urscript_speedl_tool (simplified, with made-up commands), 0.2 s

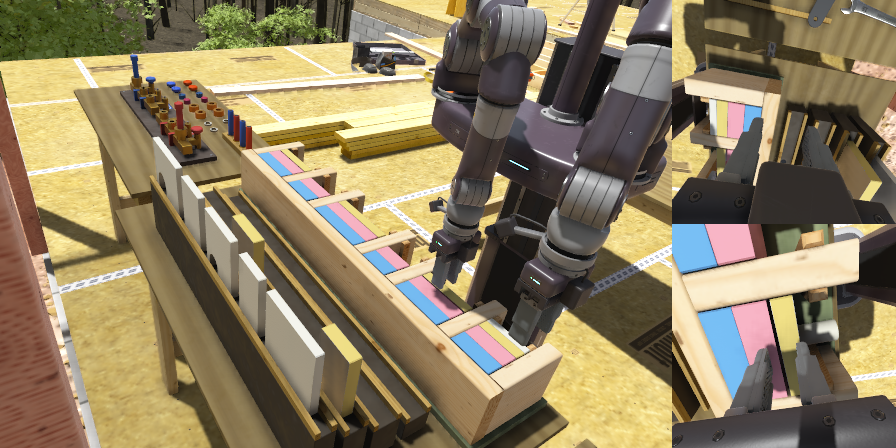R 300 651 812, 0 100 0, 84 0 54, 28. L 341 496 520, -1 100 -1, -84 -1 -54, 45. Base. Camera 841, 5 55 83, 100 -10 0

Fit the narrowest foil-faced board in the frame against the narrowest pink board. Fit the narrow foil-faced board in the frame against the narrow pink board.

right: speedl(in_tool([0.112, -0.149, -0.083, 0.00, 0.00, 0.00]), a=5)
right: rq_move(133)
left: speedl(in_tool([-0.141, 0.179, 0.026, 0.00, 0.00, 0.00]), a=5)
left: rq_move(133)
set_base([0.000, 0.000, 0.00])
